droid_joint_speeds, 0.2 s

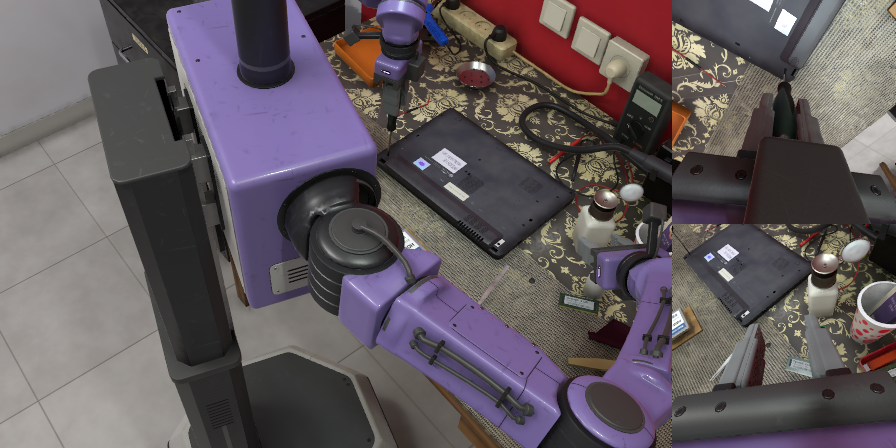R joints 86 66 70 103 -26 -41 111, 511 -168 178, 20 79 -58, 97 -24 0, 42. L joints 113 77 50 136 55 88 163, 348 262 162, 0 0 -100, -77 -64 0, 23. Torso joints 785. Base. Camera -107 -685 1096, 21 59 -78, 94 -34 -1

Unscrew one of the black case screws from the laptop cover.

[0.00, 0.00, 0.00, 0.00, 0.00, 0.00, 0.00, 0.55, 0.00, 0.00, 0.00, 0.00, 0.00, 0.00, 0.00, 1.00, 0.000, 0.000, 0.000, 0.00]
